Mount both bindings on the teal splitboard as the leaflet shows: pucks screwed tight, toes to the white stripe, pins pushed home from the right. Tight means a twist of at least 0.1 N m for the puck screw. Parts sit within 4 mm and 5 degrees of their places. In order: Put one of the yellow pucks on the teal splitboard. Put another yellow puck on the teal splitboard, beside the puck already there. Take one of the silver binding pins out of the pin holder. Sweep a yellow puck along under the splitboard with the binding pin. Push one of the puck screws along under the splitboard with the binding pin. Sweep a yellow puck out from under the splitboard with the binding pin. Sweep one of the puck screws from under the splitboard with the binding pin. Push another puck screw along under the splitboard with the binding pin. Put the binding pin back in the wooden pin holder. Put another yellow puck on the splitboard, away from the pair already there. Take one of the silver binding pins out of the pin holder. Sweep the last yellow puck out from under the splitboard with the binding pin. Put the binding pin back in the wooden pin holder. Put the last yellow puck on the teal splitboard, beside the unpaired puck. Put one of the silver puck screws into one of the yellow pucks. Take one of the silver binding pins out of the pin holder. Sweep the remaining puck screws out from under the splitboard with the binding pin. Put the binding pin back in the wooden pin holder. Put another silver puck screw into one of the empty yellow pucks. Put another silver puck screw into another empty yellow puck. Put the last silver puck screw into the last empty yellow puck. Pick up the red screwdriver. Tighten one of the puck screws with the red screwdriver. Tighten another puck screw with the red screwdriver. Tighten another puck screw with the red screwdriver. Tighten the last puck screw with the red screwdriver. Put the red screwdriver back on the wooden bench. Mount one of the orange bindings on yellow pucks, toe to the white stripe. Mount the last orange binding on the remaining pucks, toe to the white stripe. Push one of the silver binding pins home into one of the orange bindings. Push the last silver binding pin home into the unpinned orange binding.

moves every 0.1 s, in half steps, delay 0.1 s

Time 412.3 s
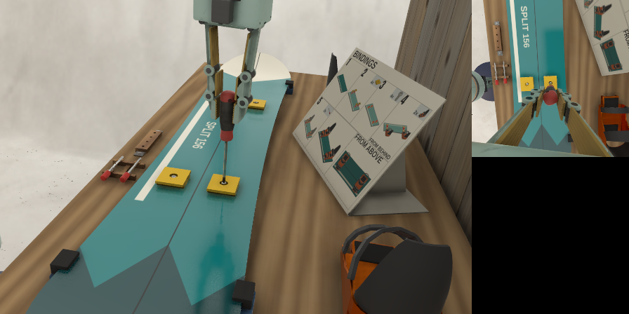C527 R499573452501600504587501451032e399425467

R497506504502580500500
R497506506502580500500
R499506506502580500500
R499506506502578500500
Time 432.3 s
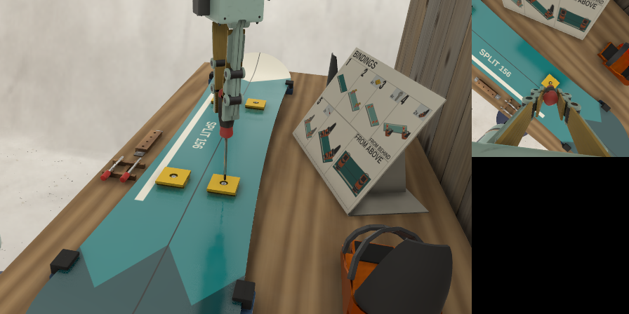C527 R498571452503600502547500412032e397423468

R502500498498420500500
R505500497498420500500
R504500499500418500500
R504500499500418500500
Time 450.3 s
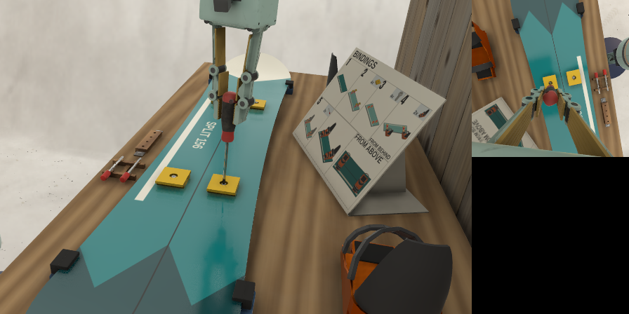C527 R500574455498600497416500555032e403426470

R500502500
hold
hold
hold
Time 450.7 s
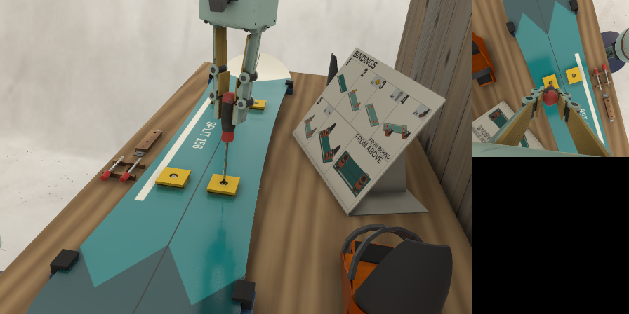C527 R500574454499600497419501558032e403426470

R500496500
R500488500
R500478500
R500468502500500500500
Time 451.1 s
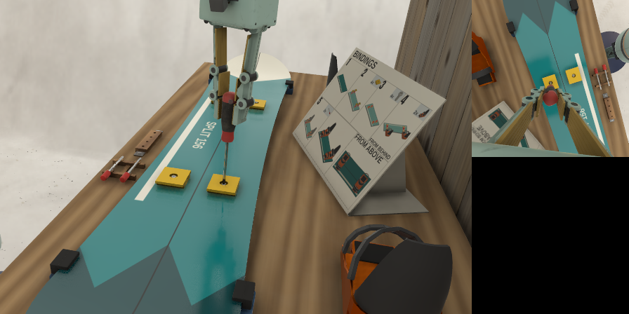C527 R500574454499600497419501559032e402426470

R503460517500484502500
R505464535500462502500
R511492556501434504500
R513498573503416507500
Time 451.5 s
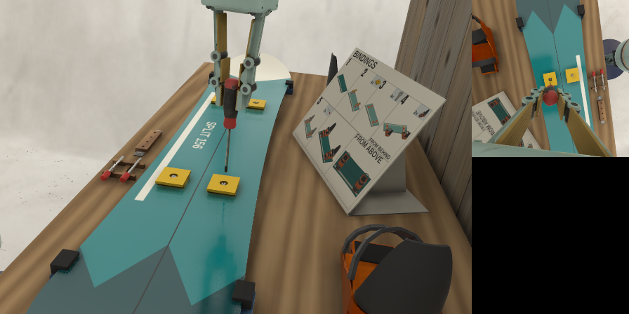C527 R501568459499600497409500542032e400425472

R513500581503408507500
R513500581503406505500
R514498579506406503500
R514500579508408503500
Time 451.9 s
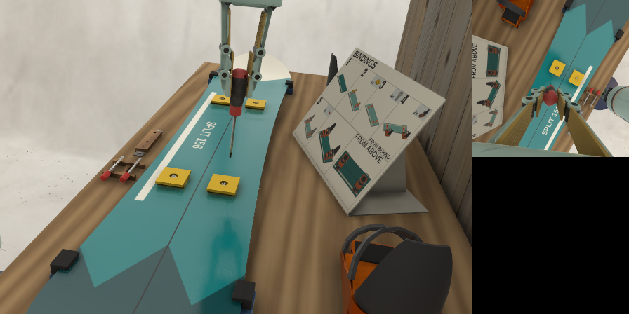C527 R504568478496600496406495466032e404427481

R514500579507408505500
R514500579507406505500
R514500579508406503500
R514498579508408503500
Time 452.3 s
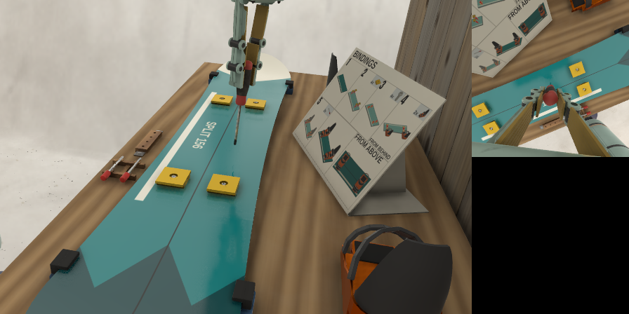C527 R507568493495600497442494419032e407428487

R513498581508408503500
R513500581508406503500
R514500579508406503500
R514500579508408501500
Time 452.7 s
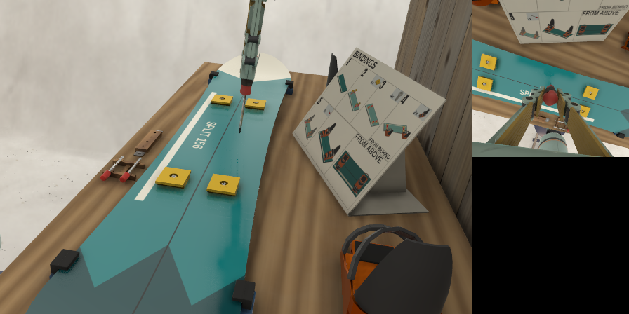C527 R510567510494600497508497400032e410431495

R513498581508408501500
R513498581508406501500
R516498579508406501500
R516500579508406501500
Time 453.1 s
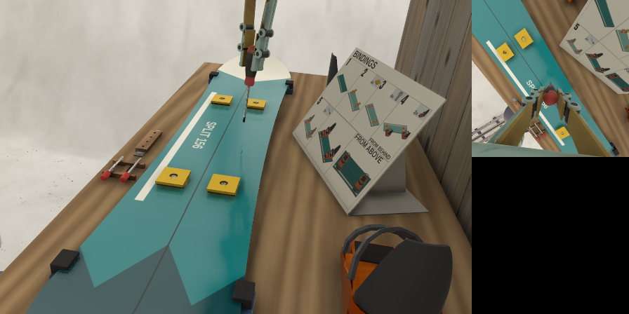C527 R513567528494600497570502429032e413434503

R514498579508408501500
R514500579508410501500
R514500579508410501500
R514500579508410501500
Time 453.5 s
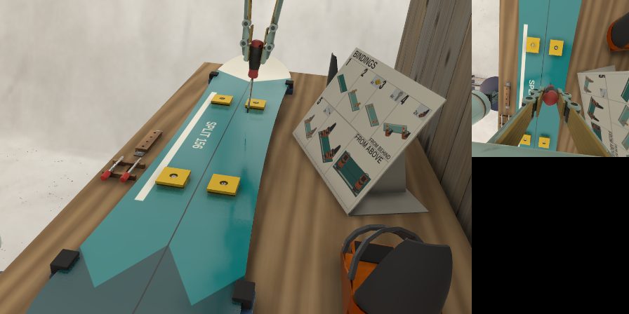C527 R516567544494600497599506490032e416438512

R514500577508412499500
R514500577508412499500
R512498577508412499500
R514500579506412499500
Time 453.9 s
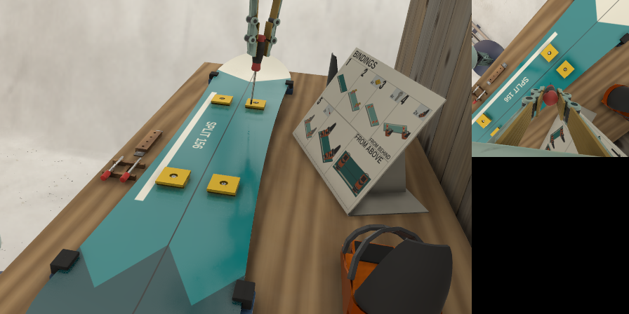C527 R519567561495600498584506554032e419443520

R516500579507410497500
R513500573507416497500
R509506560506432499500
R508512542506452499500
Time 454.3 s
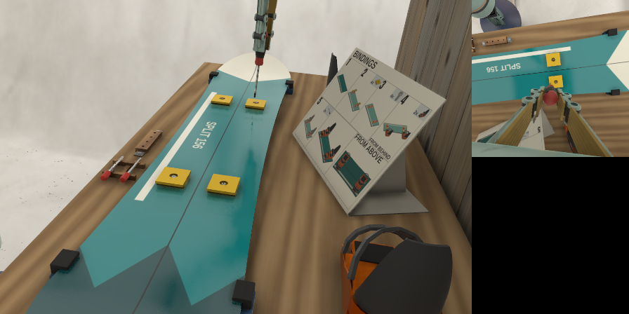C527 R522567577496600498536503593032e422449529

R505516521504476499500
R501512504
hold
hold
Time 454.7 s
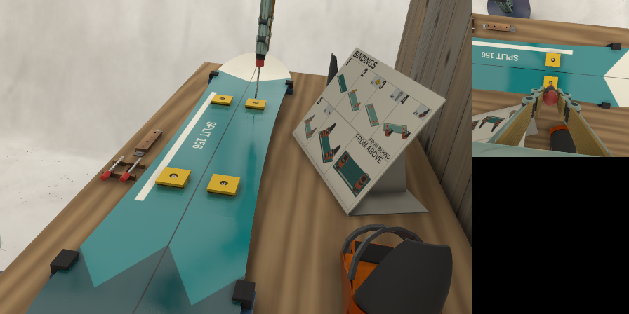C527 R522570581497600499521501598032e424451532

hold
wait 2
R500500500500498500500
hold
hold
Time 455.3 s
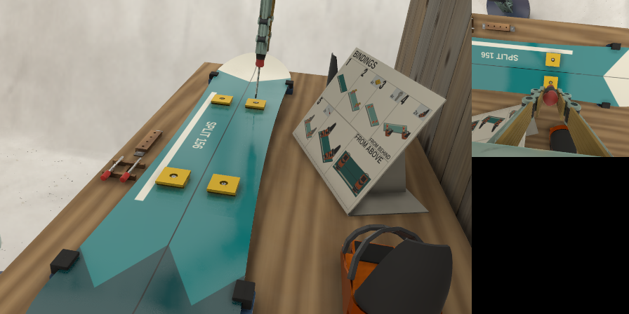C527 R522569581497600499521501598032e423451532

R502516500
R502528500500506500500
R502526498500536500500
R499506496500568500500
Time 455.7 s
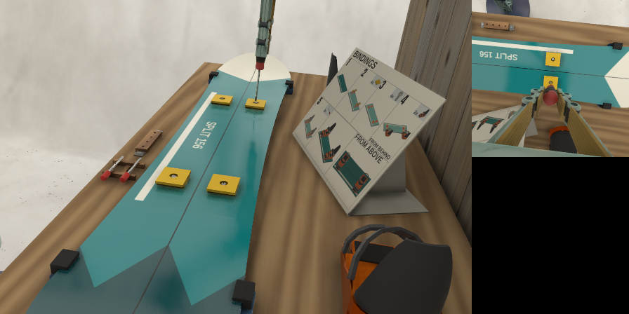C527 R523573581497600500522501598032e424452532

R497504495500584500500
R496504497500584500500
R496506497498584500500
R496506497500584502500
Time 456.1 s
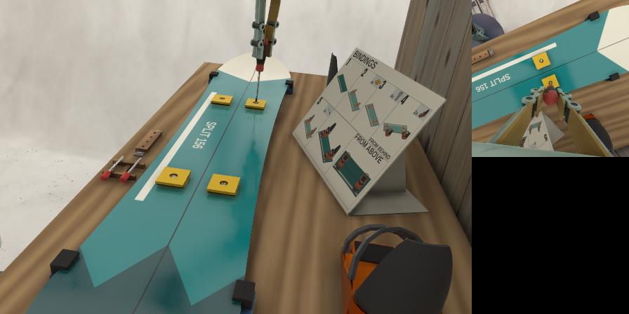C527 R522573580498600501570501572032e424451531

R496506497500584502500
R494504497500582500500
R494504499500582500500
R496504499500584502500
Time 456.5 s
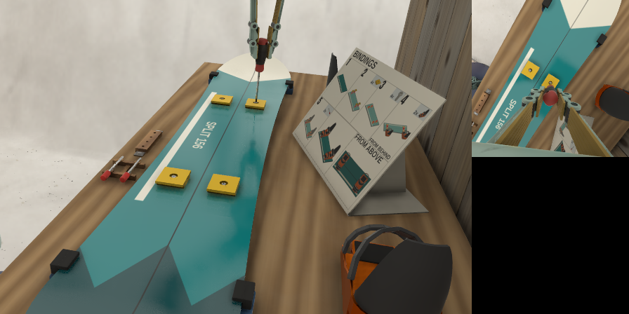C527 R522573580499600502598501518032e422449530

R496504501500584502500
R496504501500582502500
R495504503500582500500
R496504501502580502500
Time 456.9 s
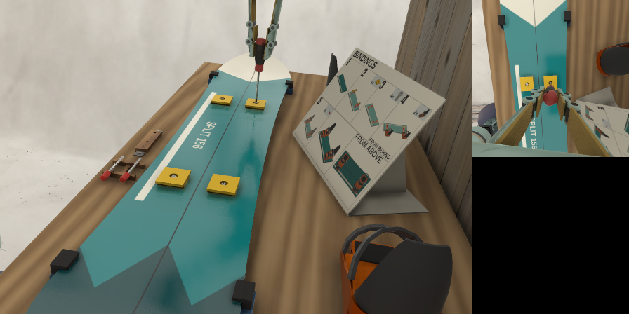C527 R521573580501600502591500458032e421448530

R497504504502580502500
R497504504502580500500
R497504506500580500500
R497504504502580500500
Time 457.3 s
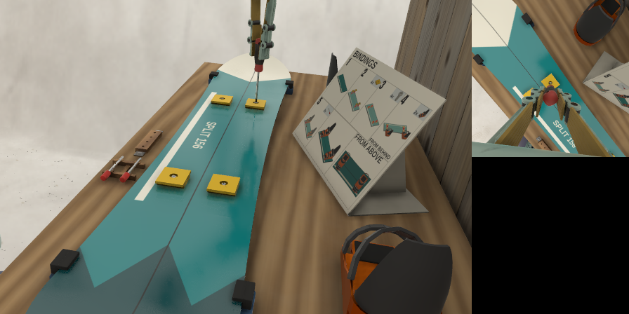C527 R520573580502600502551501414032e420447530

R499504504502580500500
R499504504504580501500
R499504506502582500500
R501502504502582500500
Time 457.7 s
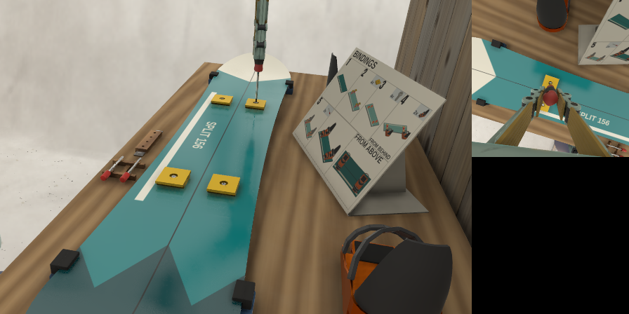C527 R520573581503600500494500400032e419447531

R501502504502580500500
R501502504502580500500
R501502504502580498500
R503502505502580500500
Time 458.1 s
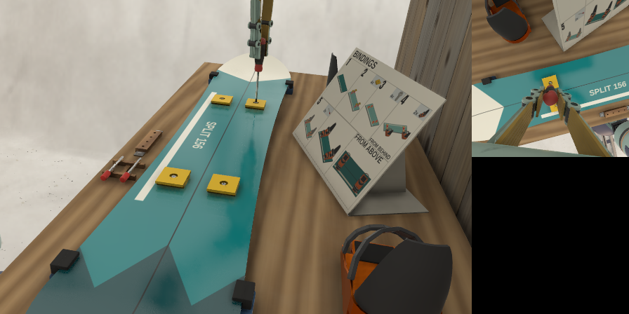C527 R520573582503600499439501421032e419448532

R504502503502580500500
R504502503502582498500
R504502501502582498500
R506502501502582498500
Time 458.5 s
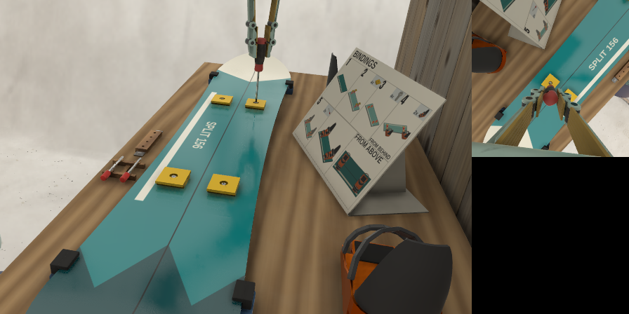C527 R521573583502600497405501470032e421449534

R506502501502582498500
R504502501500582498500
R502502500500558498500
R502502500500524498500
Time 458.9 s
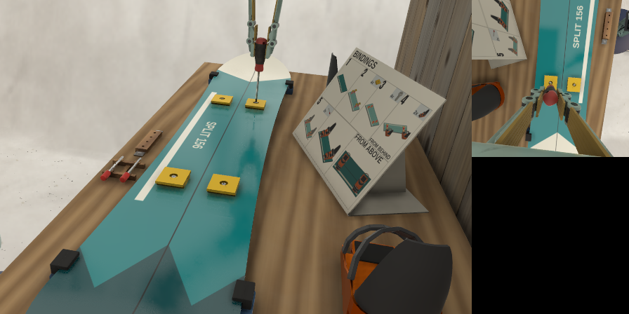C527 R522573583500600497405501530032e422451534

hold
R502502500500500500500
hold
hold
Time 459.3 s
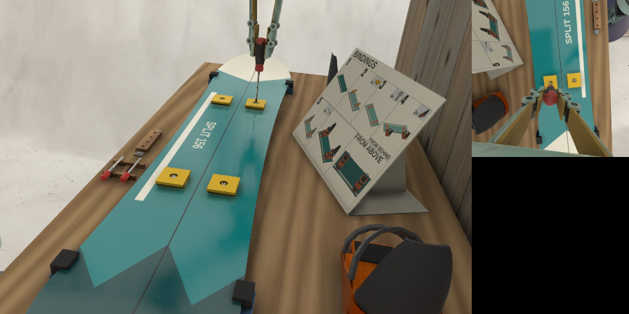C527 R522573583500600497409501541032e423451534

R500494500500486498500
R498486502500468500500
R498484502500444500500
R496492499498428500500
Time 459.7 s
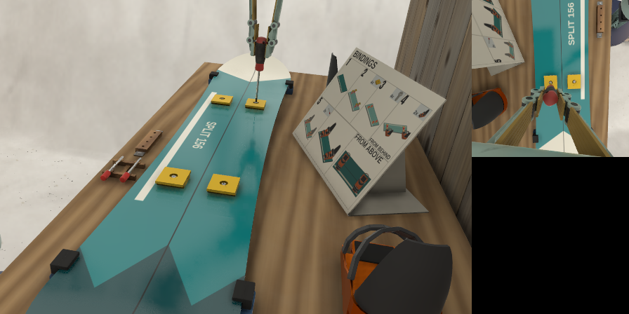C527 R522572583500600497405501531032e422451534

R496500499498420500500
R494500499500418500500
R494500499500418500500
R496498497500420500500
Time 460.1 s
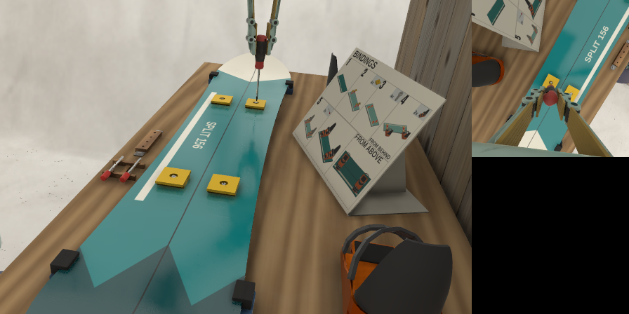C527 R521571583502600497403501474032e420449533

R496498497500422500500
R497498495500422500500
R496500497500422500500
R499500496500422502500
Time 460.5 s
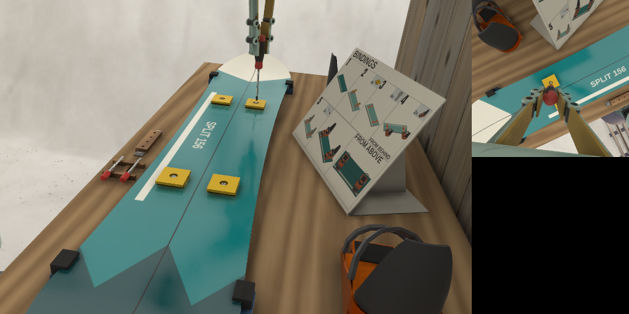C527 R520571582504600499434501424032e418447532

R499500496500420502500
R501500494500420500500
R501500494500422500500
R501500494500422500500
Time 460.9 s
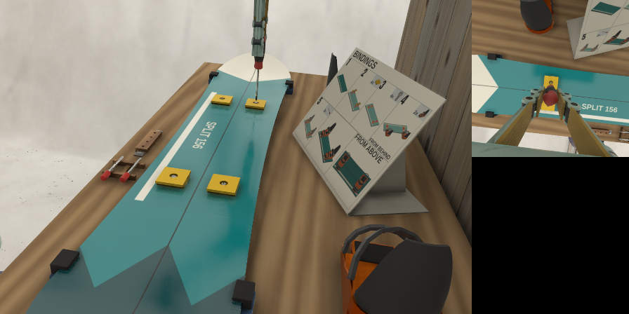C527 R520571581503600501488501401032e418446531

R501500496500422500500
R501498496500422500500
R503498496500422500500
R503500496500420500500
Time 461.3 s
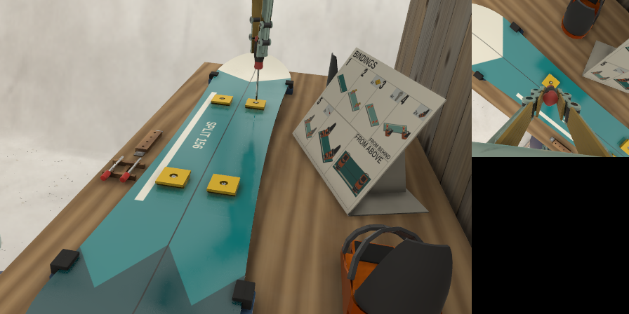C527 R520571580502600503545501411032e418446529

R503500496500420500500
R504500499500422500500
R504500499500420500500
R504500499500418500500
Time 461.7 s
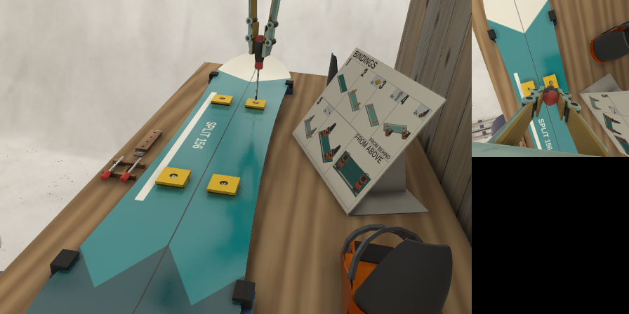C527 R521571580500600503587501451032e420447529

R504500499500418500500
R504500501500420498500
R506500501500420498500
R506498501500418500500
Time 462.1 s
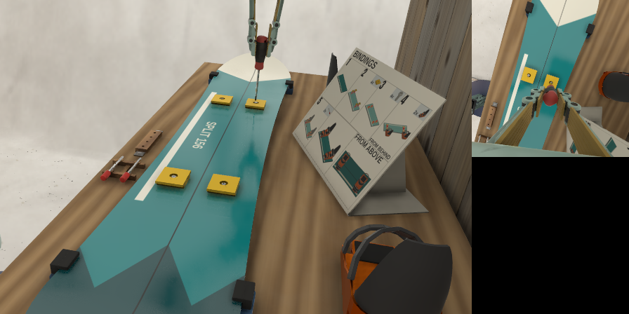C527 R521572580498600503600501509032e422448529

R506500503500416500500
R504500503500416500500
R503498505500416498500
R501500504500416500500
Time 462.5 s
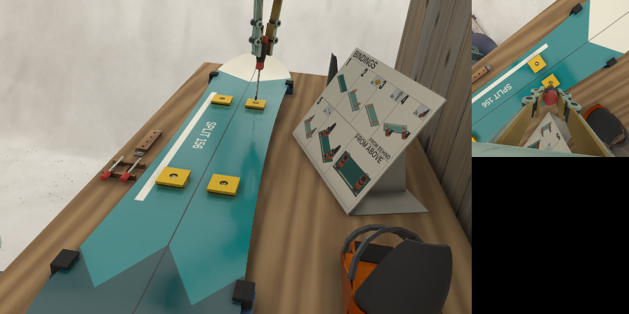C527 R523571580497600502570501571032e424451531

R501502504500418500500
R502510502500446500500
R500516502500484500500
R498514500500530500500
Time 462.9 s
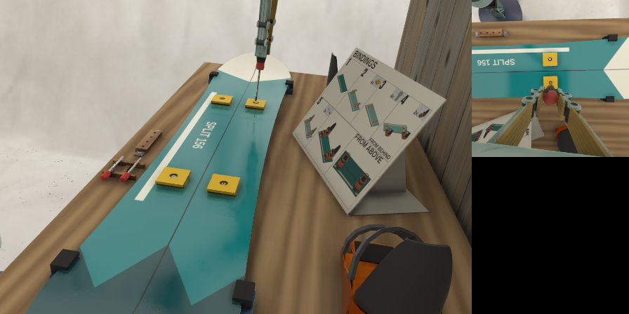C527 R523572581497600500531501595032e425452532

R499506496500566500500
R497504493500582500500
R497504495500584500500
R496504497500584500500
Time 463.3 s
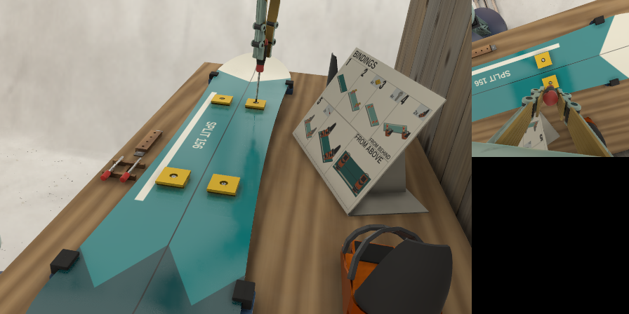C527 R523573580497600502570500572032e424450530

R496504497500584502500
R496504499500584502500
R496504499500584502500
R494504499500584500500
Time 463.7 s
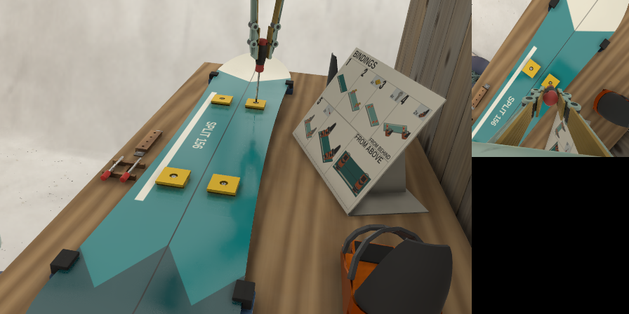C527 R522573580499600503598500518032e422449530

R496504499502582500500
R496504501502582502500
R498504502500582502500
R495504503500580502500
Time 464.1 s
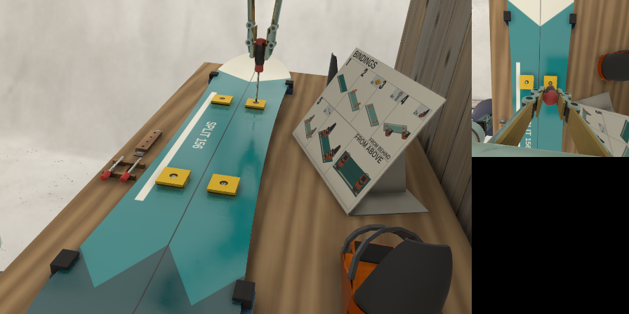C527 R521573580501600504594500466032e421447529

R495504503500580500500
R495504503502580502500
R497504504502580502500
R497504504502580502500
